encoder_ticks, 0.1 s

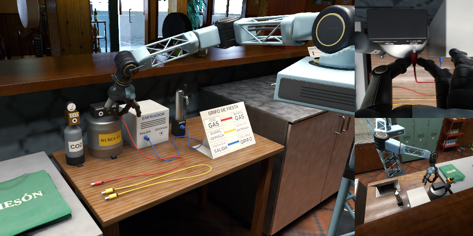R joints 29 95 75 85 60 -72 -2, 903 95 228, 40 -18 -90, -39 -92 1, 10, tips 0 -17 174, 30 95 176, 0 17 177, -30 95 176. Torso joints 777. Base. Camera -38 1040 716, 51 -78 -36, -83 -55 3
2376,3125,2897,3012,2727,1226,2025,10,0,-17,174,30,95,176,0,17,177,-30,95,176,777,0,0,2048

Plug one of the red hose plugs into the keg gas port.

2374,3124,2897,3006,2728,1229,2021,0,0,12,160,30,95,176,0,-30,147,-30,96,176,777,0,0,2048
